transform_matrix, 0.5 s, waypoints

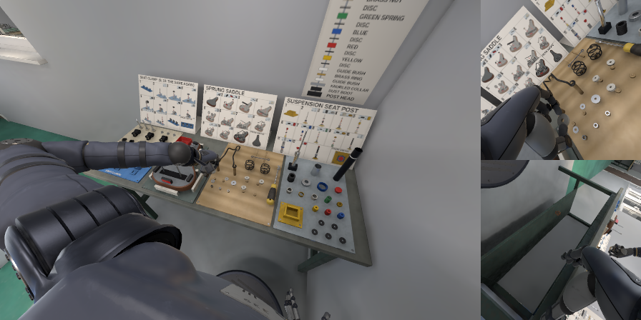R 229 -163 703, 95 -2 -30, -5 98 -22, 96, tips 15 -12 123, 21 106 124, 4 106 125, -13 107 122, -28 104 102. L 411 364 898, 0 0 -100, -100 0 0, 9, tips 18 -30 107, 19 -62 108, 6 -45 62, -10 -42 56, -22 -42 51. Head 32 49. Camera 116 42 1448, 56 35 -75, 52 -85 0
right matrix: -0.293 -0.047 0.955 0.229 -0.221 0.975 -0.020 -0.163 -0.930 -0.217 -0.296 0.703; gripper: 0.096; thumb: 0.015 -0.012 0.123; index: 0.021 0.106 0.124; middle: 0.004 0.106 0.125; ring: -0.013 0.107 0.122; little: -0.028 0.104 0.102
left matrix: 0.000 -1.000 0.003 0.411 -1.000 0.000 -0.001 0.364 0.001 -0.003 -1.000 0.898; gripper: 0.009; thumb: 0.018 -0.030 0.107; index: 0.019 -0.062 0.108; middle: 0.006 -0.045 0.062; ring: -0.010 -0.042 0.056; little: -0.022 -0.042 0.051
head: 0.551 0.849

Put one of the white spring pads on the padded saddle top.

right matrix: -0.295 -0.047 0.954 0.229 -0.221 0.975 -0.021 -0.164 -0.930 -0.217 -0.298 0.702
left matrix: -0.204 -0.979 -0.003 0.348 -0.979 0.204 0.003 0.537 -0.002 0.003 -1.000 0.950; gripper: 0.000; thumb: 0.018 -0.040 0.102; index: 0.020 -0.050 0.102; middle: 0.006 -0.045 0.063; ring: -0.011 -0.042 0.056; little: -0.021 -0.041 0.051
